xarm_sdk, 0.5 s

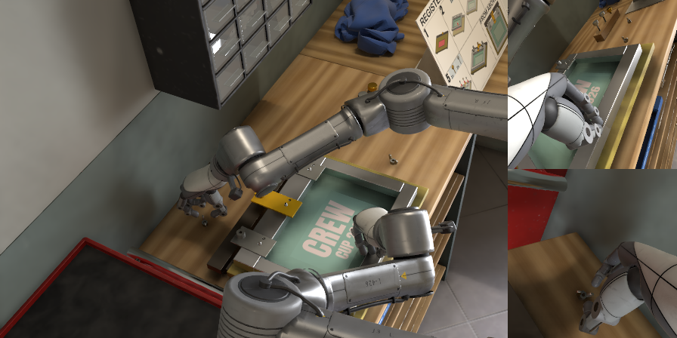R 834 -61 827, 0 0 -100, 94 33 0, 14, tips 16 29 122, 18 72 124, 7 47 80, -11 43 71. L 435 -85 878, 1 -1 -100, -74 67 -1, 0, tips 18 -46 133, 24 -56 134, 6 -58 134, -11 -61 131. Base. Camera 222 631 1926, 38 -57 -73, -88 -45 -11
right.set_servo_cartesian([834.3, -61.2, 826.7, -179.7, 0.2, 109.5])
right.set_gripper_position(114)
right.move_thumb(16.2, 29.5, 122.2)
right.move_index(17.5, 72.3, 123.8)
right.move_middle(6.6, 47.0, 80.1)
right.move_ring(-10.8, 43.3, 71.2)
left.set_servo_cartesian([435.2, -84.7, 877.8, -179.4, -0.2, -131.9])
left.set_gripper_position(0)
left.move_thumb(17.9, -45.8, 132.6)
left.move_index(24.1, -56.3, 134.1)
left.move_middle(6.1, -57.8, 134.2)
left.move_ring(-11.3, -61.5, 131.3)
base.move(0.0, 0.0, 0.0)

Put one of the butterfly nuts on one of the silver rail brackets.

right.set_servo_cartesian([835.8, -57.5, 805.1, -179.7, 0.1, 111.9])
right.set_gripper_position(115)
right.move_thumb(16.1, 29.3, 122.2)
right.move_index(17.7, 72.7, 124.0)
right.move_middle(6.6, 46.6, 80.7)
right.move_ring(-10.8, 43.2, 70.6)
left.set_servo_cartesian([435.8, -81.9, 866.9, -179.9, 0.0, -131.7])
left.set_gripper_position(4)
left.move_thumb(16.9, -45.6, 132.9)
left.move_index(24.3, -57.5, 134.9)
left.move_middle(6.2, -59.8, 135.2)
left.move_ring(-11.3, -62.2, 131.3)
